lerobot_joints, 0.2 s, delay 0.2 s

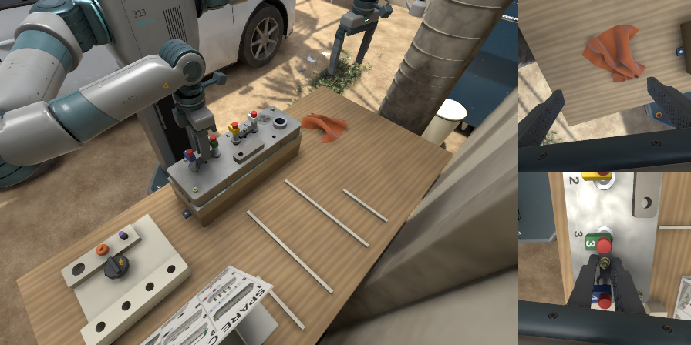R joints 87 37 -81 124 92 -97 6, 486 -143 977, -1 0 -100, 99 -16 -1, 23. L joints 101 68 -90 105 97 -99 27, 544 448 1039, 0 0 -100, -18 -98 0, 128. Torso joints 691. Base. Camera 918 -356 1482, -43 43 -79, 70 72 1
{"right_j1.pos": 87.2, "right_j2.pos": 37.4, "right_j3.pos": -81.1, "right_j4.pos": 123.9, "right_j5.pos": 92.3, "right_j6.pos": -97.3, "right_j7.pos": 5.9, "right_grip.pos": 18, "left_j1.pos": 101.0, "left_j2.pos": 68.0, "left_j3.pos": -89.6, "left_j4.pos": 105.3, "left_j5.pos": 96.6, "left_j6.pos": -99.0, "left_j7.pos": 27.3, "left_grip.pos": 100, "t1.pos": 691.2, "forward.pos": 0.0, "left.pos": 0.0, "turn_left.pos": 0.0}

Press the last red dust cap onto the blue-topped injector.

{"right_j1.pos": 87.0, "right_j2.pos": 37.3, "right_j3.pos": -81.3, "right_j4.pos": 123.9, "right_j5.pos": 91.9, "right_j6.pos": -97.2, "right_j7.pos": 6.0, "right_grip.pos": 0, "left_j1.pos": 101.0, "left_j2.pos": 68.0, "left_j3.pos": -89.6, "left_j4.pos": 105.2, "left_j5.pos": 96.6, "left_j6.pos": -99.0, "left_j7.pos": 27.3, "left_grip.pos": 100, "t1.pos": 691.2, "forward.pos": -0.1, "left.pos": 0.1, "turn_left.pos": 0.0}
